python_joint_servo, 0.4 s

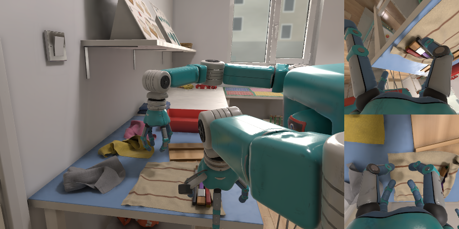R joints 96 32 -78 72 95 -87 -73, 550 -86 77, 1 0 -100, -67 74 0, 44, tips 0 -29 123, 29 0 123, 0 28 123, -28 0 123. L joints 76 68 -71 129 -85 60 72, 366 144 52, -3 -42 -91, 100 -5 -1, 103, tips 0 59 123, 95 0 109, 0 -57 123, -93 0 112. Torso joints 296. Base. Camera 405 646 371, 12 -96 -24, -99 -13 0
right.servo_j([1.675, 0.566, -1.359, 1.254, 1.660, -1.518, -1.279])
right.gripper.move(0.044)
right.move_thumb(0.000, -0.029, 0.123)
right.move_index(0.029, 0.000, 0.123)
right.move_middle(0.000, 0.028, 0.123)
right.move_ring(-0.028, 0.000, 0.123)
left.servo_j([1.333, 1.191, -1.240, 2.248, -1.488, 1.044, 1.250])
left.gripper.move(0.103)
left.move_thumb(0.000, 0.059, 0.123)
left.move_index(0.095, 0.000, 0.109)
left.move_middle(0.000, -0.057, 0.123)
left.move_ring(-0.093, 0.000, 0.112)
torso.move(0.296)
base.move(0.000, 0.000, 0.000)

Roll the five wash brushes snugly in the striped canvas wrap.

right.move_middle(0.000, 0.029, 0.123)
right.move_ring(-0.029, 0.000, 0.123)
left.servo_j([1.325, 1.189, -1.245, 2.249, -1.500, 1.039, 1.251])
left.gripper.move(0.091)
left.move_thumb(0.000, 0.050, 0.123)
left.move_index(0.096, 0.000, 0.108)
left.move_middle(0.000, -0.051, 0.124)
left.move_ring(-0.096, 0.000, 0.109)
